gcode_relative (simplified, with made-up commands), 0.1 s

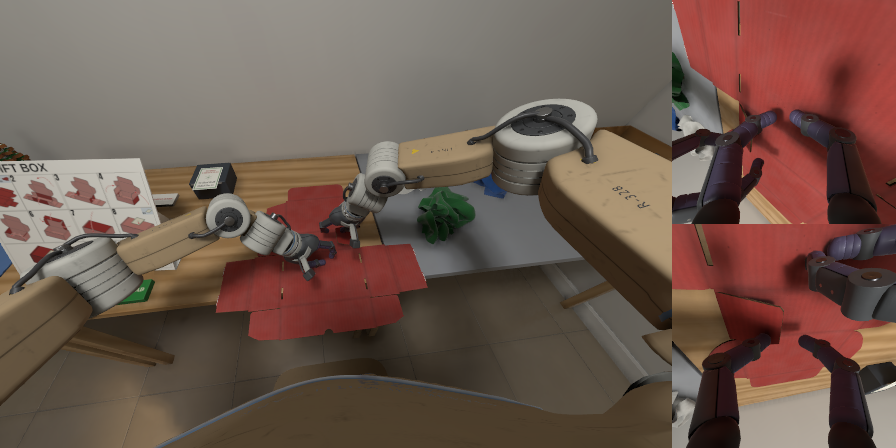R 499 -58 847, 34 24 -91, -9 97 23, 32, tips 0 -24 146, 0 25 147. L 418 -21 824, 18 -51 -84, -26 80 -54, 14, tips 0 15 146, 0 -16 146. Base. Head -7 51. Camera 97 -9 1373, 63 -8 -78, -12 -99 0

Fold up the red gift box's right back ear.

T1 G91 G1 X-0.3 Y-11.9 Z6.7 A2.4 B-0.3 C0.9 S23.6
T1 M100 (thumb) 0.0 1.9 0.5
T1 M100 (index) 0.0 -3.0 0.0
T2 G91 G1 X0.0 Y-0.3 Z0.0 A0.0 B0.0 C0.0 S31.0
